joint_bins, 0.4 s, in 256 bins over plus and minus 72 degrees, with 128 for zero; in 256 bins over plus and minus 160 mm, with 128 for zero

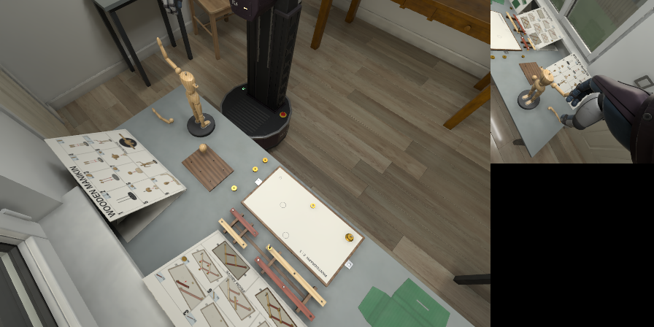R joints 136 29 -101 111 98 -68 64, 437 13 1140, 1 1 -100, 93 36 1, 24, tips 13 21 104, 20 57 106, 5 57 105, -8 34 55, -17 32 50. Torso joints 597. Base. Camera 888 729 1606, -33 -32 -89, -67 74 -2

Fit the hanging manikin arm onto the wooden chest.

127 143 119 126 126 131 113 74 128 128 128 128 128 128 128 128 128 128 128 128 128 128 128 129 128 128 128
